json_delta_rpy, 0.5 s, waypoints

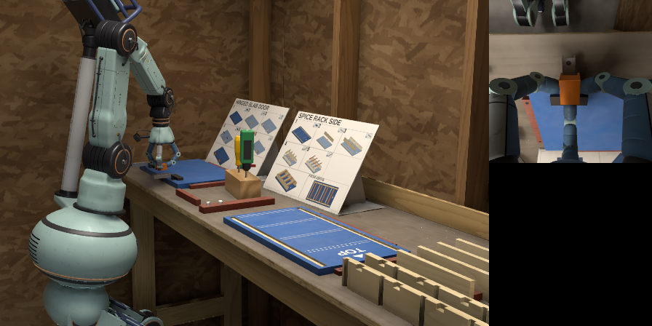R 204 155 65, 1 0 -100, 50 86 0, 26, tips 0 -22 132, 19 10 132, -18 10 131. Base. Camera -642 -2076 548, 46 87 -19, 88 -47 0

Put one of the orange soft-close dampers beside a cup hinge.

{"arm": {"position": {"x": 2.4, "y": -1.9, "z": -21.8}, "rotation": {"roll": -0.3, "pitch": 2.2, "yaw": -0.1}, "grip": 0.08, "thumb": {"thumb_x": 0.0, "thumb_y": 4.0, "thumb_z": -2.1}, "index": {"index_x": -4.2, "index_y": -3.6, "index_z": -3.0}, "middle": {"middle_x": 2.4, "middle_y": -1.5, "middle_z": -1.8}}, "base": {"forward": 0.1, "left": 0.2, "turn_left": 0.0}}
